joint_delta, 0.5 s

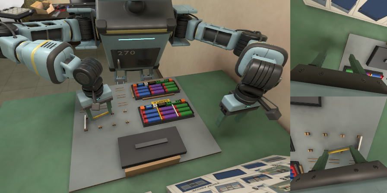R joints 139 42 -108 115 -80 79 47, 463 -180 46, 0 0 -100, 39 -92 0, 67. L joints 125 42 -83 81 91 -100 -134, 596 285 99, 0 0 -100, 11 -99 0, 69. Torso joints 344. Base. Camera 879 -70 546, -70 12 -71, 14 99 3

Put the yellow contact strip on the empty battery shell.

R525398553545546510389497 L501500500500500499500500 B500500500
